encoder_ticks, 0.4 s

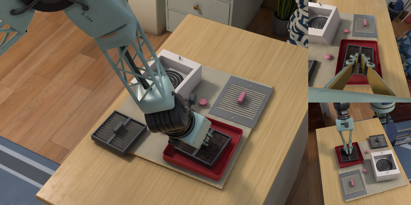R joints 46 49 113 -73 -23 34, 708 -523 869, 54 -4 -84, -7 -100 0, 11. Torso joints 159. Camera -131 -905 2001, 58 37 -73, 50 -86 -5
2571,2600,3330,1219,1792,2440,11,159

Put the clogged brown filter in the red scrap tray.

2570,2604,3329,1229,1792,2429,0,159
